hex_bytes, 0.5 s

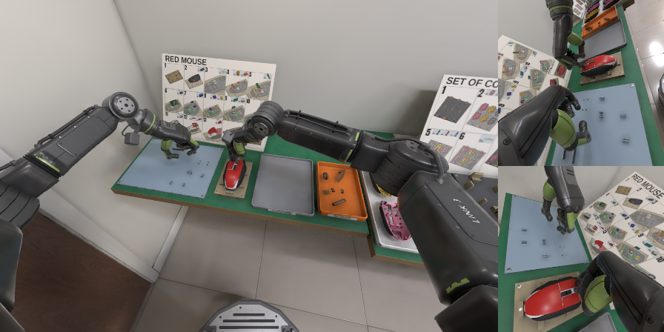R -50 466 454, -9 99 -7, -63 0 78, 0, tips 21 44 81, 17 48 125, 6 44 74, -10 40 66, -22 39 60. L -213 462 456, 0 100 1, -94 0 -33, 13, tips 17 -27 106, 17 -67 108, 7 -44 74, -10 -40 66, -22 -39 59. Base. Head 0 48. Camera 522, 0 74 67, 100 0 0

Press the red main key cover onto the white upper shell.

7FA7DE890800800800FFF800800800800800800800800800800800800800800800800800800800800800DCC800800800800800800800800800800800800800800800800800800800800
